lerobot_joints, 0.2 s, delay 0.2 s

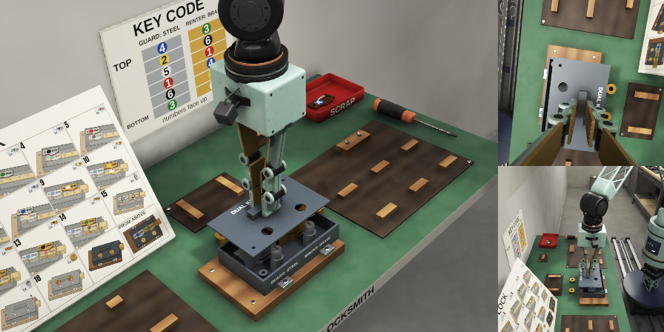R joints -10 41 94 -1 44 -48, 849 143 119, 2 -1 -100, 86 -52 2, 15. Torso joints 89. Base. Camera 619 887 750, 26 -77 -59, -96 -26 -8
{"j1.pos": -10.2, "j2.pos": 41.1, "j3.pos": 93.8, "j4.pos": -1.2, "j5.pos": 44.0, "j6.pos": -47.8, "grip.pos": 9, "t1.pos": 89.4, "forward.pos": 0.0, "left.pos": 0.0, "turn_left.pos": 0.0}

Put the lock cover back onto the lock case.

{"j1.pos": -11.1, "j2.pos": 41.2, "j3.pos": 95.4, "j4.pos": -0.3, "j5.pos": 43.4, "j6.pos": -47.6, "grip.pos": 0, "t1.pos": 89.4, "forward.pos": 0.0, "left.pos": -0.1, "turn_left.pos": 0.0}
